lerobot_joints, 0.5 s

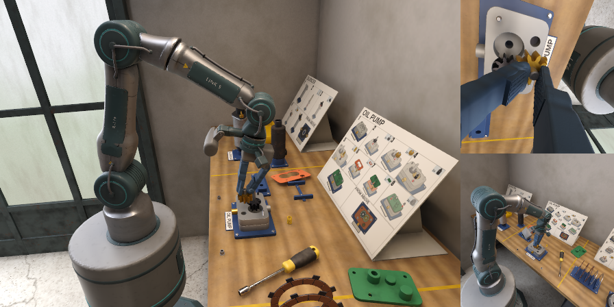R joints 17 8 116 -1 70 -97, 384 -114 113, -23 6 -97, -96 17 24, 11. Torso joints 32. Base. Camera 236 -830 569, 15 90 -42, 98 -20 -7
{"j1.pos": 17.3, "j2.pos": 8.3, "j3.pos": 116.0, "j4.pos": -0.9, "j5.pos": 69.5, "j6.pos": -96.5, "grip.pos": 12, "t1.pos": 31.7, "forward.pos": 0.0, "left.pos": 0.0, "turn_left.pos": 0.0}

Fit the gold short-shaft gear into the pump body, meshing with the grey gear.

{"j1.pos": 17.8, "j2.pos": 12.4, "j3.pos": 112.1, "j4.pos": -1.3, "j5.pos": 69.1, "j6.pos": -96.7, "grip.pos": 0, "t1.pos": 31.8, "forward.pos": 0.0, "left.pos": 0.0, "turn_left.pos": 0.0}
